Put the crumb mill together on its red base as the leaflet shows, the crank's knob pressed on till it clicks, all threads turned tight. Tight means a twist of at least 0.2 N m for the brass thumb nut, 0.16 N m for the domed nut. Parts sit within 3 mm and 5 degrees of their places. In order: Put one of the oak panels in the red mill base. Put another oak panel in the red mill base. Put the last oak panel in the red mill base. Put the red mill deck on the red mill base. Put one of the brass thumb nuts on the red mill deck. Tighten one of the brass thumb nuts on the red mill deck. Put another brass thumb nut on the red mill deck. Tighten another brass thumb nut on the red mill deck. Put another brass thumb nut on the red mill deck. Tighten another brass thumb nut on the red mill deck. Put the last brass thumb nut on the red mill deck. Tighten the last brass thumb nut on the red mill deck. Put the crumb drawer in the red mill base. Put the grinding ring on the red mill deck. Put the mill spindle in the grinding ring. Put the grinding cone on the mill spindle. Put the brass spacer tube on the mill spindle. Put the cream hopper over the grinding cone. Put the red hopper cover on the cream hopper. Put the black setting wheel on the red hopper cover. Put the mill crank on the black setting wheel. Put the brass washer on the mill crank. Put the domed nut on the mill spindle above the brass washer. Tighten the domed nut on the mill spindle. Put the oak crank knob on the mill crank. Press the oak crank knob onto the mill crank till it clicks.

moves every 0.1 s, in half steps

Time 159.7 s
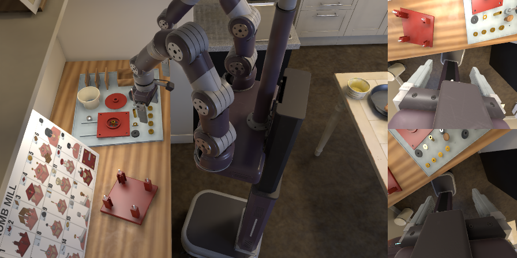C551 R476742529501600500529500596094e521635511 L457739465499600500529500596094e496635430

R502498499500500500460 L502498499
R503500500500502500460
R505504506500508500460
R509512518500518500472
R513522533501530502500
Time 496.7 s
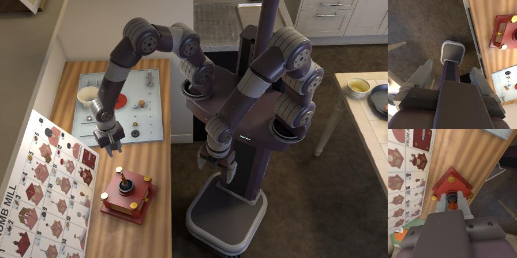C551 R424764437501600499580500560026e460652462 L517740397500600500415500552094e560635426

R454530614502450503500
R453530615502450503500
R451530614504452502500
R451532614504450502500
R451532614502450503500
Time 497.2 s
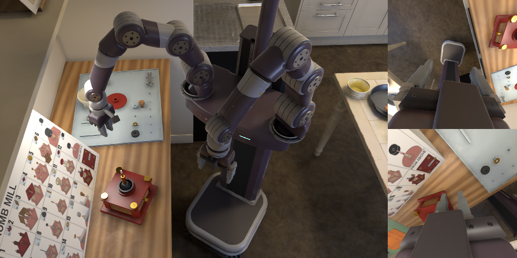C551 R412772465501600499548501588026e449657477 L517740397500600499415500552094e560635426

R453530615502450503500
R454530617504448502500
R453530615504446502500
R453530612502444503500
R454530614501442502500
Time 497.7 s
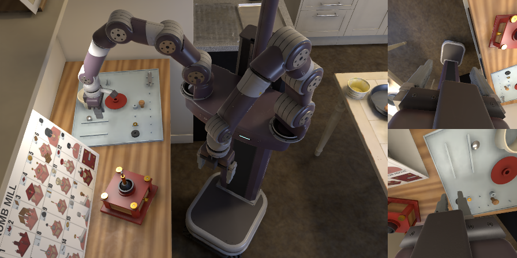C551 R397782499500600499494501600026e439668496 L517740397500600499415500552094e560635426

R453530615504442502500
R453530612504442502500
R455530608502442503500
R459528600502444503500
R467522581502452503500
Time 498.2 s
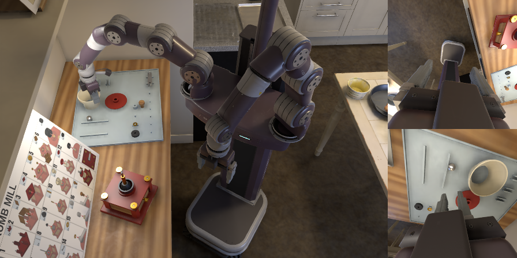C551 R385790528501600499443501582026e433685513 L517740397500600499415500552094e560635426

R477516561502464503500
R483510541503476500500
R492504522503488500500
R499502508
hold
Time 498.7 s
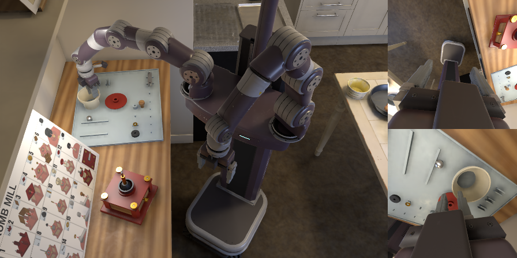C551 R380793538501600500428501569026e431693518 L517740397500600499415500552094e560635426

R503498500
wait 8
R502498499
hold
hold
hold
hold
hold
R503504500
R502512499
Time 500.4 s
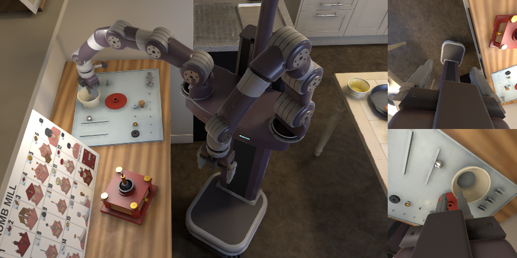C551 R380794538500600500428500569026e431693518 L517740397500600499415500552094e560635426

R502526499
R502536499500498503500
R500538500
R500532500500500500500
R503520500
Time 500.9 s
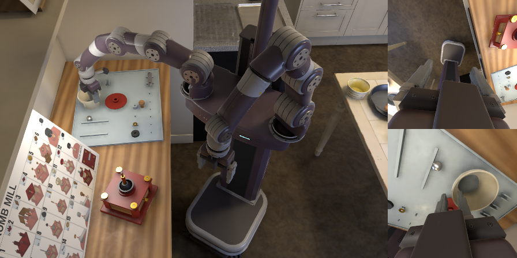C551 R380803538500600499427500569026e430701519 L517740397500600499415500552094e560635426

R503510500
hold
hold
hold
R503498500500500500474
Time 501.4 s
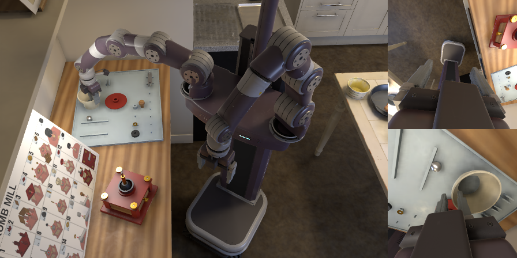C551 R380805538500600500427500569026e430702519 L517740397500600499415500552094e560635426

hold
hold
hold
R503496498
R503490498
R503478498
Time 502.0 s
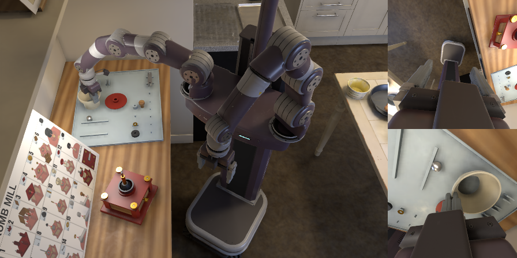C551 R380805538500600500427500569005e430702518 L517740397500600499415500552094e560635426

R506462495501498502500
R516452478501496502500
R530446451500492500500
R543446428500488500500
R553448411499484498500
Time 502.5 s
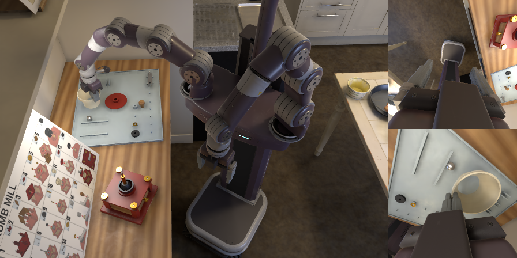C551 R386793528499600500423499564005e433685513 L517740397500600499415500552094e560635426

R559448403499482498500
R558448402499480498500
R560446401499478498500
R560446401499476498500
R561448402499474498500
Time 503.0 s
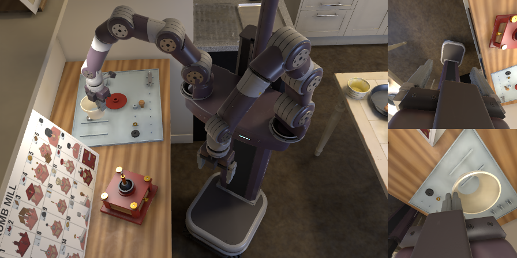C551 R401778501499600500412499547005e442664496 L517740397500600499415500552094e560635426

R561448402499472498500
R560446401499472498500
R560446401499470498500
R560446401499468498500
R561446402499466498500
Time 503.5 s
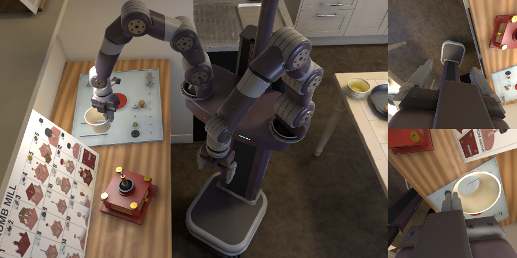C551 R416764473499600500402499521005e457650481 L517740397500600499415500552094e560635426

R560446401499464498500
R560446401499464498500
R561446402499464498500
R561446402499464498500
R560450401499462498500
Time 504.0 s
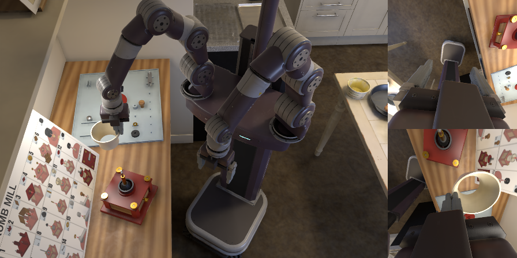C551 R431752449499600501400499490005e473641471 L517740397500600499415500552094e560635426

R560456398497462500500
R560476401497464500500
R556504409499468498500
R540540431499476498500
R520572467
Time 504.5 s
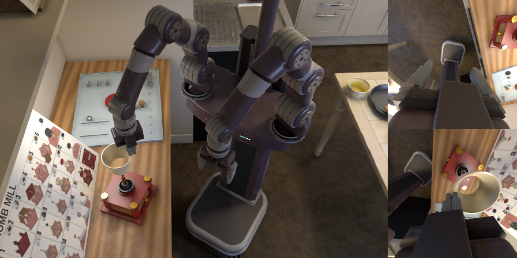C551 R446749422499600501410500457005e478643460 L517740396500600499415500552094e560635426

R507586492497498500500
R500582500
R500570503
R501556502
R503540500
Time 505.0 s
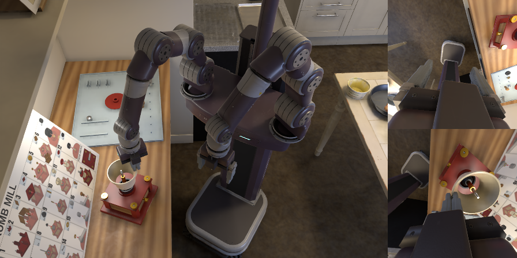C551 R447770421500600500410500456005e471654450 L517740397500600499415500552094e560635426

R503522500
R501510502
hold
hold
hold
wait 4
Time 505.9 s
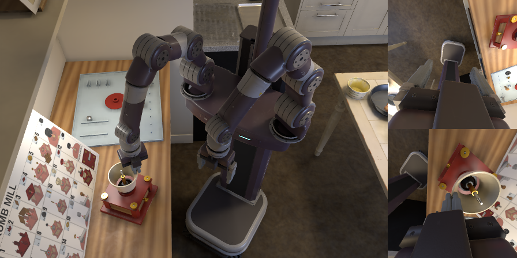C551 R446774421500600500410500456005e470656449 L517740396500600499415500552094e560635426

hold
hold
R502498503
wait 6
R503500500
R502506499498500501500
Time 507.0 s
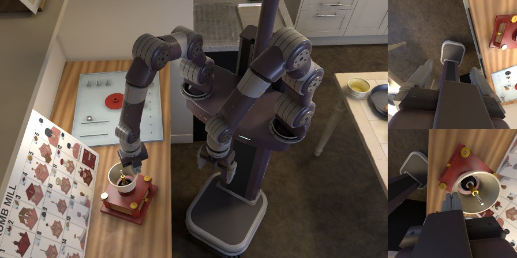C551 R447774421500600500410500456005e469657449 L517740397500600499415500552094e560635426

R502514499
R502518499498500504500
R503514498
R503508498
R503504500
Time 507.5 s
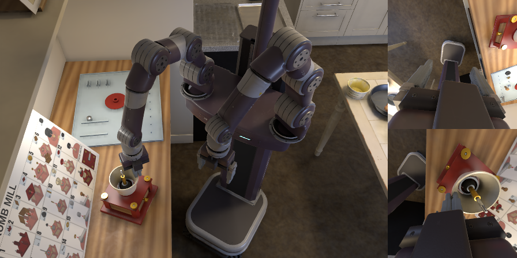C551 R447779420498600499410498456005e469660447 L517740396500600499415500552094e560635426

R501504502
R501508502
R501510502
R501508502
R501506502
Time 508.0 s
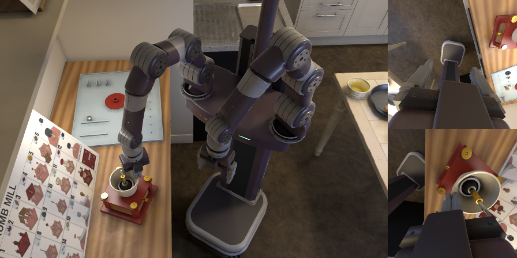C551 R447782420498600499410498456005e468662446 L517740396500600499415500552094e560635426

hold
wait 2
R503498500
R503500500
R501502502
R501504502
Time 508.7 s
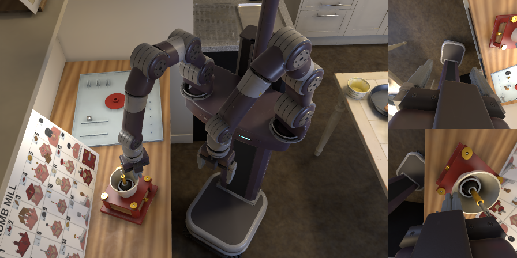C551 R447782420498600499410498456005e467662445 L517740396500600499415500552094e560635426

hold
R501500502
R501500502
hold
hold
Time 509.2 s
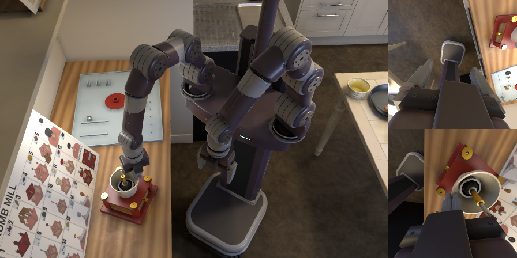C551 R447783420498600499410498456005e467663445 L517740397500600499415500552094e560635426

hold
R503500500500500500521
hold
R501500502
hold
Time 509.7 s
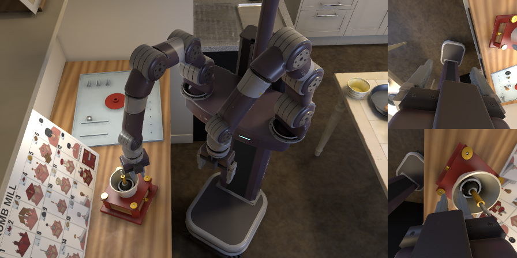C551 R447783420498600499410498456026e467663445 L517740396500600499415500552094e560635426

R501494502
R503488500
R501476504500502500500
R496462511500504500500
R479460532500510500500
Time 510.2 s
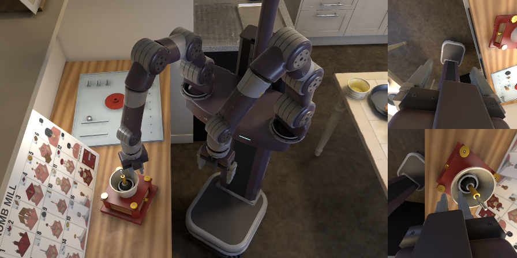C551 R445777422498600499409498458026e468659447 L517740396500600500415500552094e560635426

R454472558500522500500
R436490580502532499500
R427506592502536499500
R428518599500538500500
R433526603501538502500
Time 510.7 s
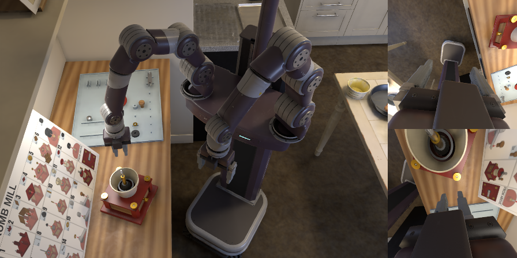C551 R427778445499600499401499489026e458658461 L517740397500600500415500552094e560635426

R438530606503538500500
R442530608503538500500
R445530611501538502500
R450530615501538502500
R455530616501536502500
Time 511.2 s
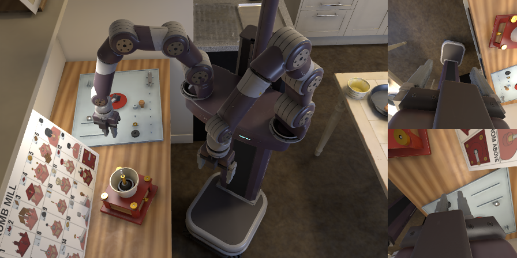C551 R412786475500600499403500524026e444666479 L517740397500600499415500552094e560635426

R461530616503536500500
R466530620503536500500
R471530619504534502500
R475530621502534503500
R480530622501532502500
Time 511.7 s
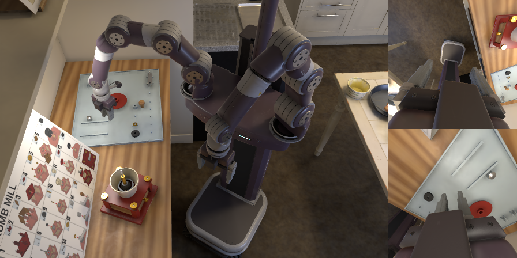C551 R403795507500600499416500554026e437675500 L517740397500600500415500552094e560635426

R486530625503532500500
R490530624503532500500
R496530622501530502500
R501528616501526502500
R505524598503522500500
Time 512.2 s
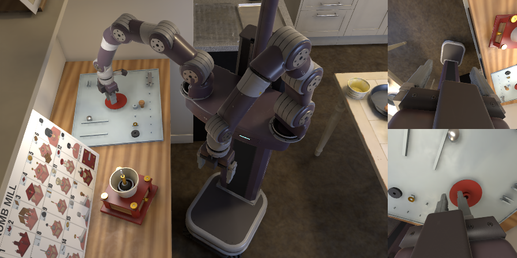C551 R401804539500600499434501575026e437687521 L517740397500600499415500552094e560635426

R503518579503518500500
R502512554503514500500
R502508532
R501502517501502502500
hold
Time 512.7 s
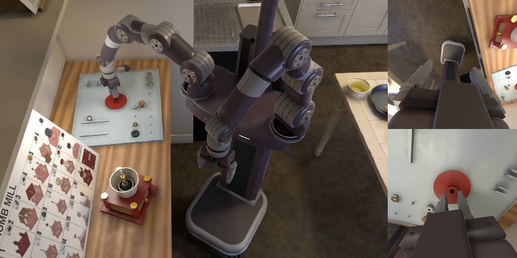C551 R401806550500600499440500580026e438694529 L517740397500600499415500552094e560635426

hold
hold
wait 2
R502500496
hold
R502498499
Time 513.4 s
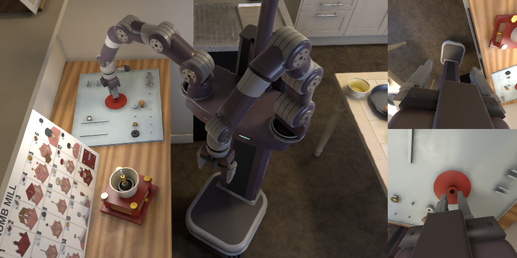C551 R401807550500600500440500580026e438694528 L517740397500600499415500552094e560635426

hold
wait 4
R502502499500500500524
R502510499
R502524499
R504534499
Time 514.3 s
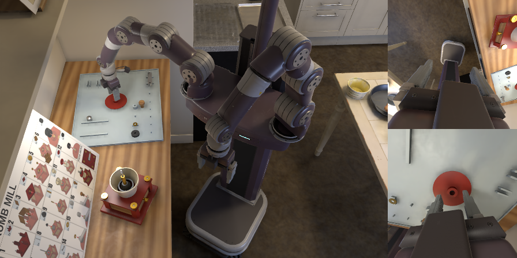C551 R401810550500600500440500580050e438697529 L517740397500600499415500552094e560635426

R504536499502502499500
R502530499
R502518499
R502508499
hold
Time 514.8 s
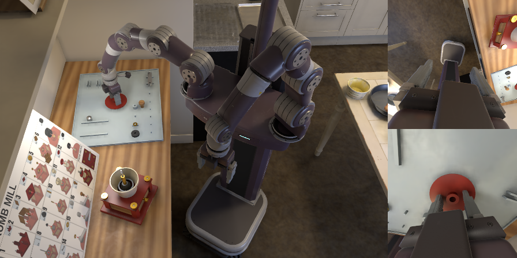C551 R401817550501600500441500580050e437703529 L517740397500600499415500552094e560635426

hold
hold
R502498499500500500460
R502498499500500500460
R503498500500500500462
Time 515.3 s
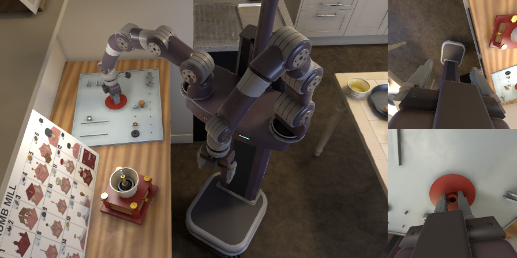C551 R401817550501600500441500581028e437703529 L517740397500600499415500552094e560635426

hold
R502494499
R502490499
R503480498
R504466492498498501500
R505456471500494500500
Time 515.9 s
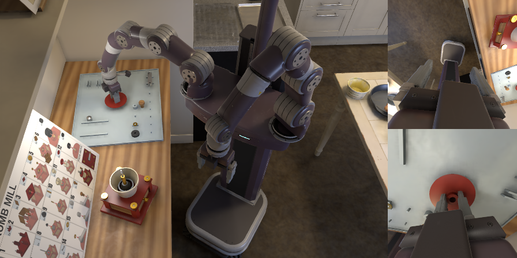C551 R401813549500600500440500580028e437699528 L517740397500600499415500552094e560635426

R509454440500488500500
R509454414500482500500
R512452397500480500500
R514450391499478498500
R515448389499474498500
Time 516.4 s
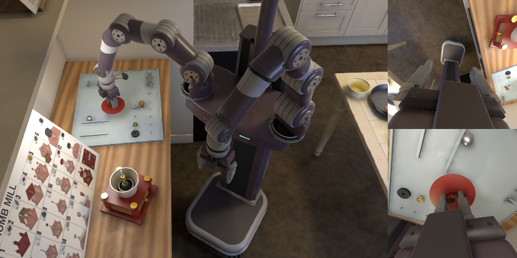C551 R404800526500600501428499569028e437682514 L517740397500600499415500552094e560635426

R520446388499472498500
R521446387497472500500
R523448386497472500500
R525448389499470498500
R527448391498468497500
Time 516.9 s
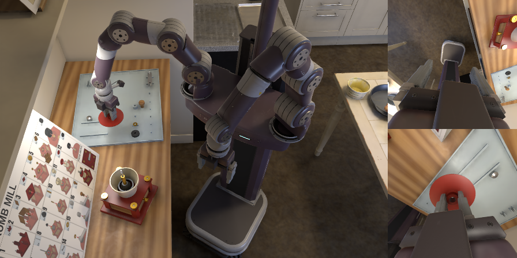C551 R409786496499600501412499547028e442667493 L517740397500600499415500552094e560635426

R528446390496468498500
R529446391497468500500
R531446390499468498500
R532446391499468498500
R535446395499466498500
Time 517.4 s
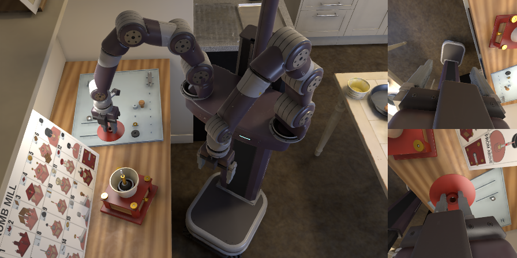C551 R416772465500600501402499518028e453656475 L517740397500600499415500552094e560635426

R536446393497466500500
R539448394497468500500
R541446393499468498500
R542448394499468498500
R542460391497468500500
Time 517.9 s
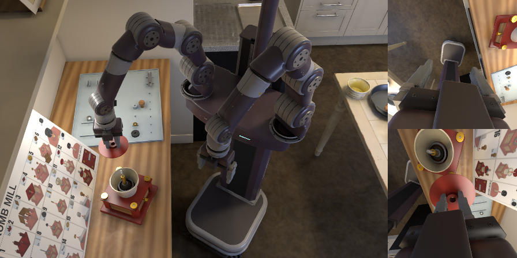C551 R426758436499600501401499487028e465649463 L517740397500600499415500552094e560635426

R547480388499470498500
R549494391499470498500
R549500396497472500500
R544502410497476500500
R536506429497482500500
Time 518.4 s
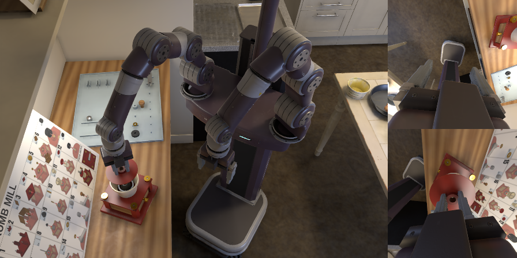C551 R438757408500600501408500462028e471653449 L517740396500600499415500552094e560635426

R525508450497488500500
R515506473499494498500
R507502487
hold
hold
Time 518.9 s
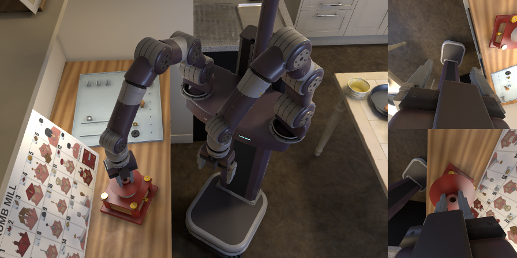C551 R441758400500600500410500456028e471656444 L517740396500600499415500552094e560635426

hold
hold
hold
R502498503
hold
R502496503
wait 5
R499498506
